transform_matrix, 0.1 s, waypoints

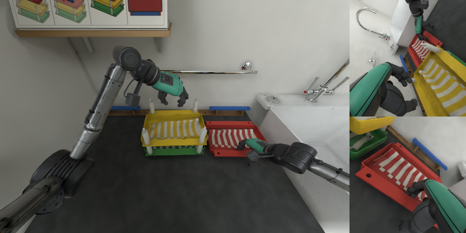R 428 -309 24, 1 1 -100, 100 0 1, 55, tips 15 12 124, 24 82 126, 6 82 125, -10 40 66, -22 39 59. L 535 8 238, 42 -1 -91, 0 100 -1, 36, tips 15 -21 124, 24 -72 125, 6 -72 125, -10 -40 66, -21 -39 60. Base. Head 0 33. Camera 167 0 511, 73 0 -69, 0 -100 0
right matrix: 0.000 1.000 0.011 0.428 1.000 0.000 0.008 -0.309 0.008 0.011 -1.000 0.024; gripper: 0.055; thumb: 0.015 0.012 0.124; index: 0.024 0.082 0.126; middle: 0.006 0.082 0.125; ring: -0.010 0.040 0.066; little: -0.022 0.039 0.059
left matrix: -0.908 0.004 0.419 0.535 0.000 1.000 -0.009 0.008 -0.419 -0.008 -0.908 0.238; gripper: 0.036; thumb: 0.015 -0.021 0.124; index: 0.024 -0.072 0.125; middle: 0.006 -0.072 0.125; ring: -0.010 -0.040 0.066; little: -0.021 -0.039 0.060
base: 0.000 0.000 0.000
head: 0.001 0.574

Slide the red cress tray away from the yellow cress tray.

right matrix: -0.001 1.000 0.008 0.427 1.000 0.001 0.008 -0.310 0.008 0.008 -1.000 0.024; gripper: 0.054; thumb: 0.015 0.013 0.124; index: 0.024 0.081 0.126; middle: 0.006 0.081 0.125; little: -0.021 0.039 0.059
left matrix: -0.902 0.004 0.432 0.535 -0.002 1.000 -0.014 0.008 -0.432 -0.014 -0.902 0.238
base: -0.001 0.000 0.000
head: 0.007 0.576
